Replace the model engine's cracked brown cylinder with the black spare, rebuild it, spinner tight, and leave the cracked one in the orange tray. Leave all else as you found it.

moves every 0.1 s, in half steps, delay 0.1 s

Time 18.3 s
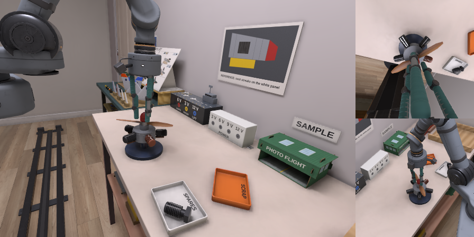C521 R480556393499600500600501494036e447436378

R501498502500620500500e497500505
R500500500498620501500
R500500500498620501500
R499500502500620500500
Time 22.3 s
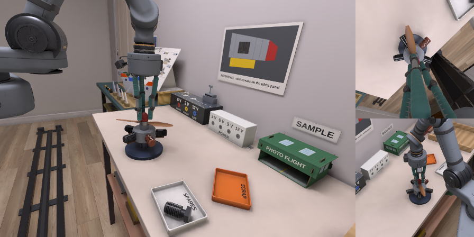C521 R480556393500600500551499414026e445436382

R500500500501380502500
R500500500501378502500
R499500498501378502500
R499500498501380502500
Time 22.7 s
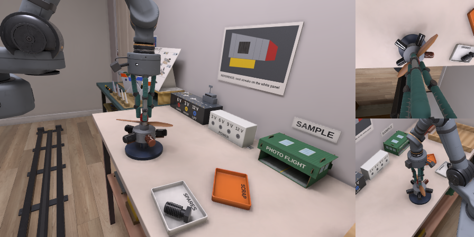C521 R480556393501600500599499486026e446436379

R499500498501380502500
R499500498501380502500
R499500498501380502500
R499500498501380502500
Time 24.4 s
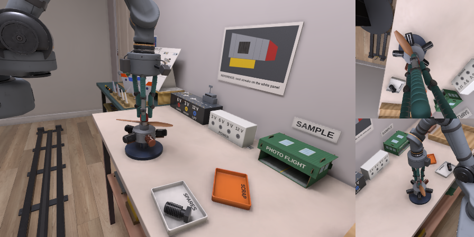C521 R480556393501600500493500600026e447437374

R499498498500538500510
R499498498498576501500
R499498498498600501500
R500498500500612500500
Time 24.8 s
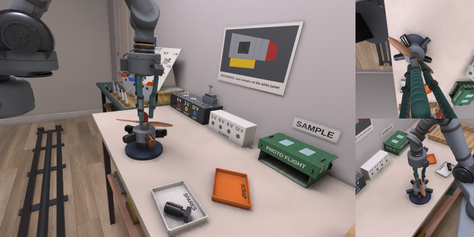C521 R480556393500600500529500596034e447437375

R500500500500620500500
R500500500500620500500
R501500502498620501500
R501500502498620501500
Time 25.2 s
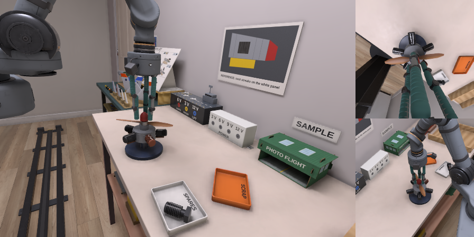C521 R480556393500600500592500538036e446436376

R500502500498620501500
R500502500499620498500
R500500500499622498500
R500500500500622500500
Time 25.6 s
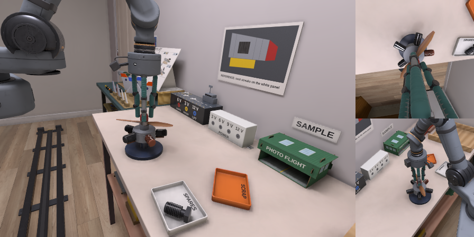C521 R480556393500600500588500452036e446436379

R500500500498620501500
R500500500498618501500
R499500502500620500500
R498500501500620500500
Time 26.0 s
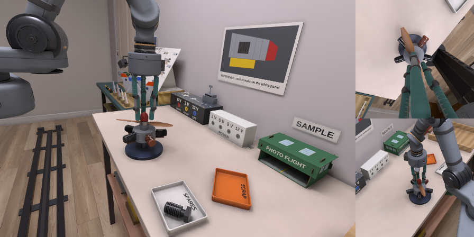C521 R480556393500600500517500401037e445436382

R500502500498620501500
R500502500498620501500
R500500500498620499500
R500500500498620499500
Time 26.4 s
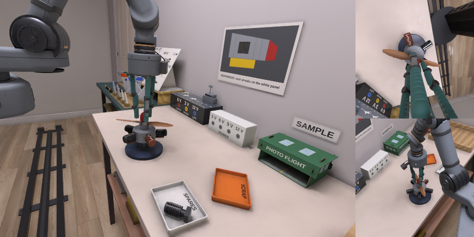C521 R480556393499600501433500425036e444436385

R500500500498620501500
R502500501500620500500
R501500502498620499500
R500500500498622499500
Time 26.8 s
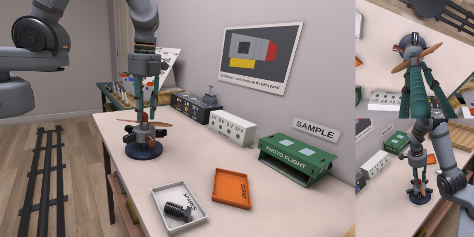C521 R480556393500600501400500505036e443437388

R500500500498620501500
R500500500500620500500
R500500500500620500500
R498500501498612501500
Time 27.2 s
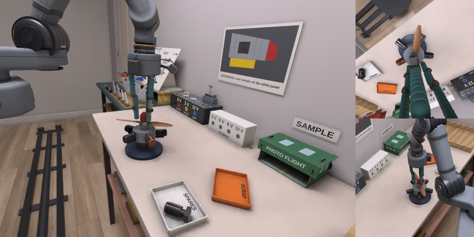C521 R480556393500600501442500582036e442437390

R500502500498570501500
hold
R502500499500504500500
hold
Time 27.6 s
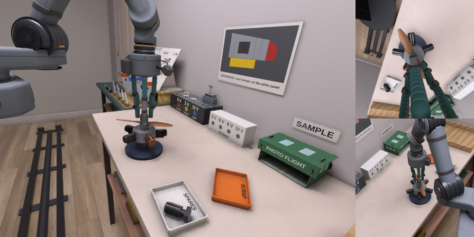C521 R480556393500600500481500598037e441438391

R500500500500494500464
R500500500500464500500
R500500500500432500500
R500500500500406500500
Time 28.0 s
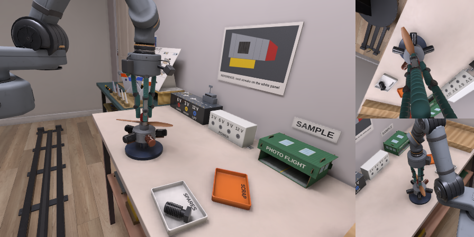C521 R480556393500600500464500593028e441438391

R500500500500388500500
R500500500502380499500
R500500500502380499500e507492481
R500500500502380499500
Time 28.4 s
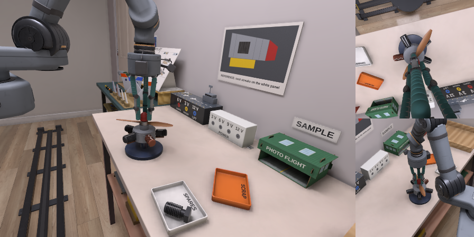C521 R480556393500600500407500537027e442437390

R500500500502380499500
R500500500502380501500
R500500500500380500500
R500500500500380500500
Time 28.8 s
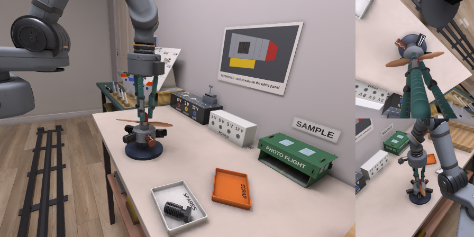C521 R480556393500600500413500451026e444436387

R500498500502380499500
R500498500502380501500
R500500500501380502500
R500502500501380502500
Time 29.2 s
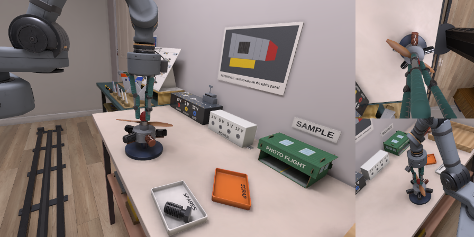C521 R480556393500600500484500401026e444436384

R500500500500380500500
R499500498502380499500
R499500498502380501500
R500500500501380502500
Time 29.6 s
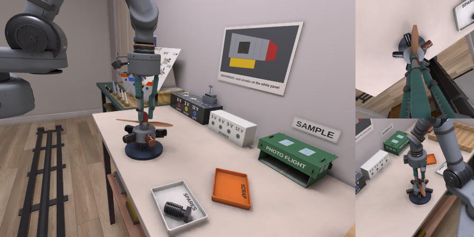C521 R480556393500600500567500426026e445436382

R500500500500380500500
R500500500500380500500
R500498500501380502500
R500500500501380502500
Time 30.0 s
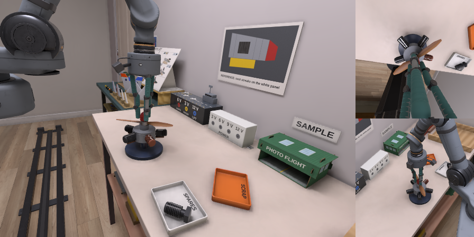C521 R480556393500600499600500506026e446436379

R499500498502378499500
R499500498502378499500
R499498498500380500500
R500500500501380502500
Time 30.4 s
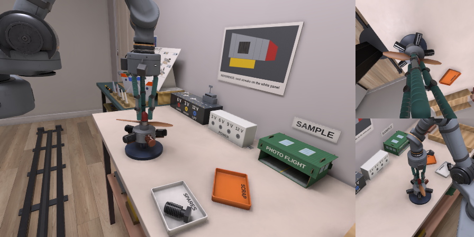C521 R480556393500600500557500582026e446437376

R499500498501388502500
R499500498500430500500
hold
R499500498500496500500
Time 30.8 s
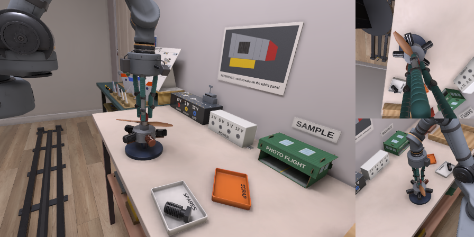C521 R480556393500600500496500600026e447437375

hold
hold
R499498498
hold
R499498498
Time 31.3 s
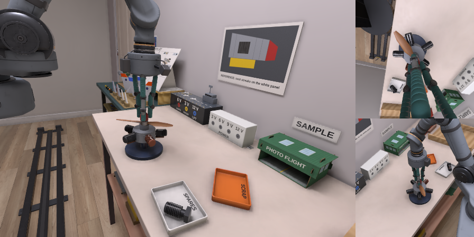C521 R480556393500600500495500600026e447437374

hold
R500498500
hold
R500494500
R500470500500502500500
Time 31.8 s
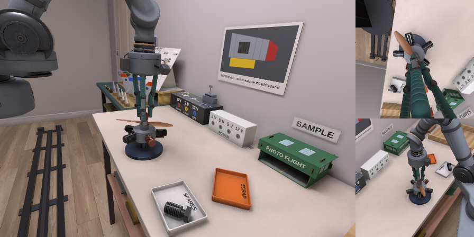C521 R480555393500600500496500600026e447437374

R502446501500506500500
R512448505500522500500
R526470512500538500500
R555496526500550500500
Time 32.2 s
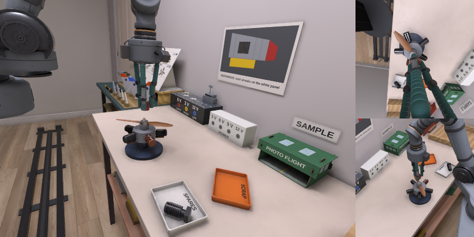C521 R482546394500600500507500600026e442435372

R581516538498558501500
R591530544498562501500
R593540543499564498500
R585550539501564496500
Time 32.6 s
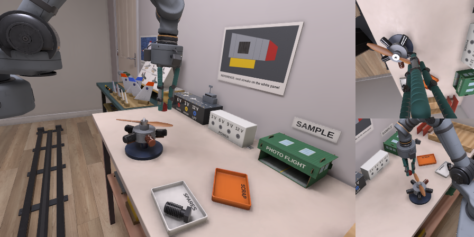C521 R498550402498600499548502587026e454441380

R577558533501562496500
R552568523501562496500
R524578512501560496500
R507590504501548496500
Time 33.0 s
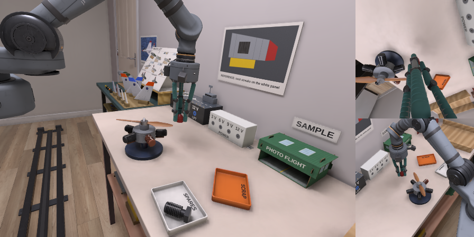C521 R512563408499600500583501556026e468453388

R500596500499532498500
R500586500500516500500
R500564500
R500538500
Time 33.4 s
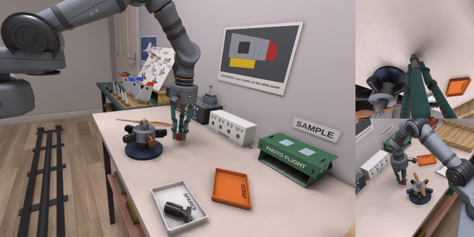C521 R512582408499600499592501538026e475464392

R500522500
R500510500
hold
R498504501500500500500
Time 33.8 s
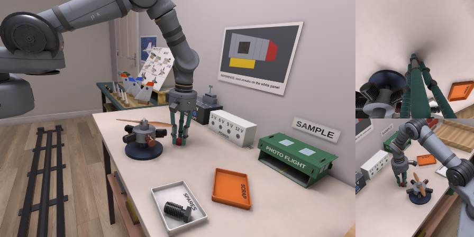C521 R512586408500600500592500538026e477467393

hold
hold
R500500500500500500500
hold
hold
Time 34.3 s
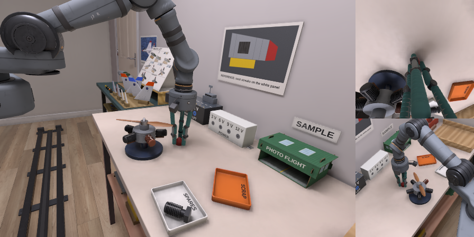C521 R512586408500600500593500538026e477467393

hold
R500500500500500500528
hold
hold
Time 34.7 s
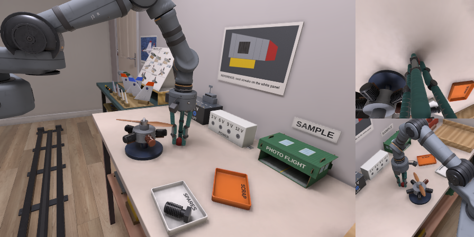C521 R512586408500600500593500538030e477467393

hold
hold
hold
hold
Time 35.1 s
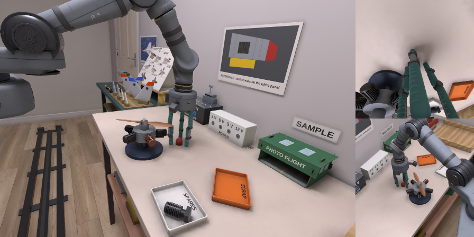C521 R512586408500600500593500538054e477467393

R500486500
R500466500
R498440501498504501500
R498418501498510501500
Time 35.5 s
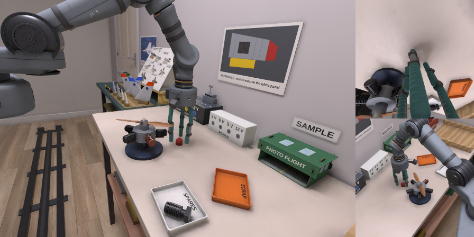C521 R512581408500600500593500538054e476465392

R500406500501524502500
R499406498501538502500
R490418494500548500500
R477434492498554501500
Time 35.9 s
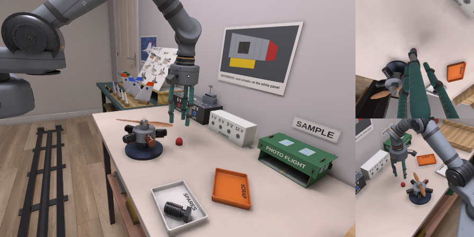C521 R512561408500600500598500518054e469454389

R451448480499556502500
R429460470499556502500
R415472461500556500500
R408482461500554500500
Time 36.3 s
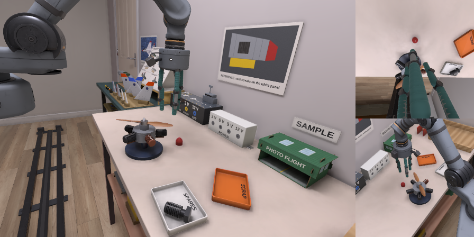C521 R500551403500600500597500476054e458444386

R411492464499552502500
R421502468499548502500
R444516476499536502500
R472528487499520502500
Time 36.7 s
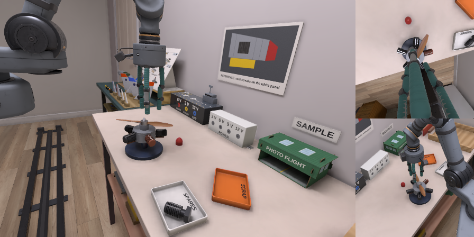C521 R482550395501600500582499443054e443435381

R491524496499508502500
hold
hold
hold
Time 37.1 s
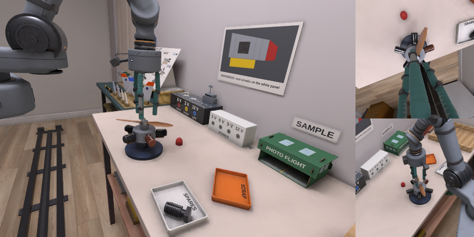C521 R480554395500600500578500438054e444435381

R501516498500500500489
R501534498
R499534498
R498524501500502500500
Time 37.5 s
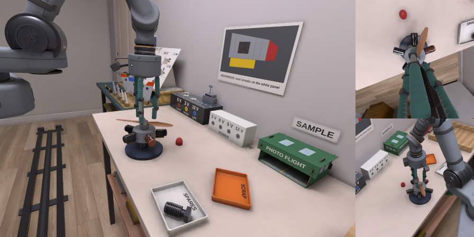C521 R480558394500600500578500438048e446436382

R498512501
R500504500
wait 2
R500500500500500500460
R500500500500500500460
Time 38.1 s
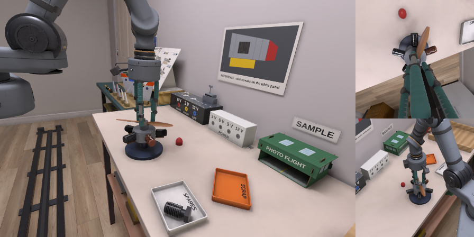C521 R480560394500600500578500437043e449438383

R500500500500500500460
R500500500500500500461
hold
hold
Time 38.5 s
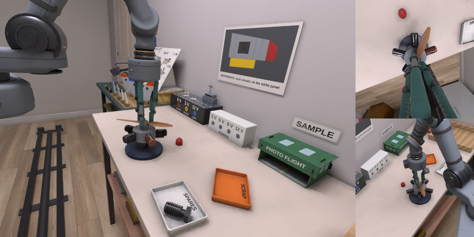C521 R480560394500600500578500437032e449438383

hold
hold
hold
hold
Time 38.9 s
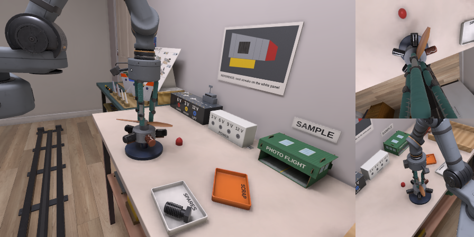C521 R480560394500600500578500437031e449438383

R502486499
R502462499
R500442500
R498434501
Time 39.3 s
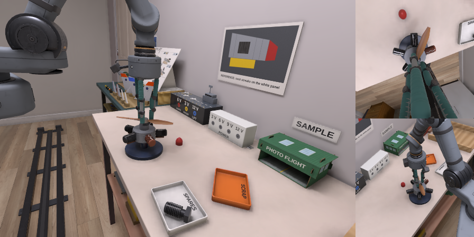C521 R480557394500600500578500437030e446436382

R502446514
R506474538
R512506565
R516532589
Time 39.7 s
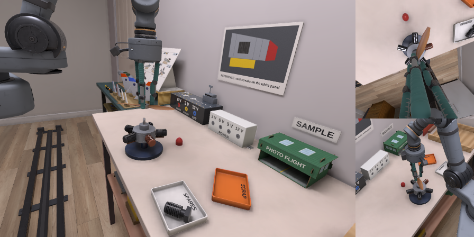C521 R481546397500600500578500437030e439434381

R516546597
R516554595
R516564587
R513576577
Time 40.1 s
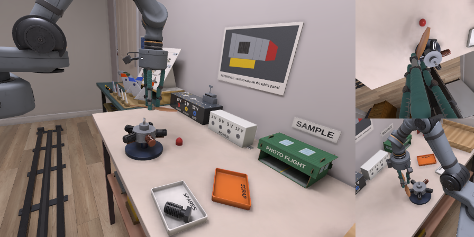C521 R484555417499600499578500437030e448440396

R511586555
R505594528
R502590506
R501576498
